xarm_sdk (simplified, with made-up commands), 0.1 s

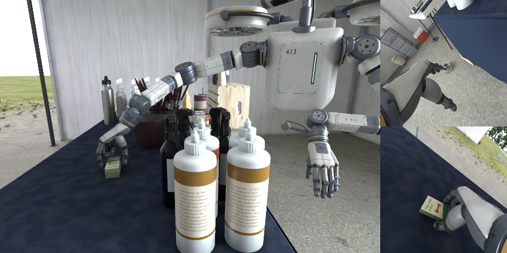R 490 -545 771, 12 10 -99, 64 -77 0, 41, tips 15 8 124, 15 85 126, 6 44 74, -10 39 65, -22 40 59. L 242 82 712, 0 0 -100, -97 -24 0, 96, tips 15 12 123, 21 -106 124, 4 -106 125, -13 -107 122, -28 -104 102. Camera 1011 18 1079, -87 -43 -25, -45 89 -1
right.set_servo_cartesian([490.3, -544.7, 770.8, -179.8, -9.1, 39.4])
right.set_gripper_position(364)
right.move_thumb(15.2, 8.1, 124.4)
right.move_index(15.0, 84.6, 125.5)
right.move_middle(6.2, 43.6, 73.8)
right.move_ring(-9.8, 39.3, 65.3)
right.move_little(-21.8, 39.6, 58.7)
left.set_servo_cartesian([241.9, 82.0, 712.1, 179.9, -0.2, -76.0])
left.set_gripper_position(850)
left.move_thumb(15.1, 12.0, 123.1)
left.move_index(21.1, -105.6, 124.2)
left.move_middle(4.0, -106.2, 125.3)
left.move_ring(-12.6, -106.9, 121.5)
left.move_little(-28.2, -104.4, 102.2)

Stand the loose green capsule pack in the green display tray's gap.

right.set_servo_cartesian([500.0, -538.1, 771.6, -179.6, -3.0, 39.4])
right.set_gripper_position(362)
right.move_thumb(15.2, 8.9, 124.4)
right.move_index(15.0, 84.8, 125.5)
right.move_ring(-9.9, 40.3, 65.6)
right.move_little(-20.8, 38.6, 59.7)
left.set_servo_cartesian([241.9, 82.0, 712.1, 179.9, -0.3, -76.0])
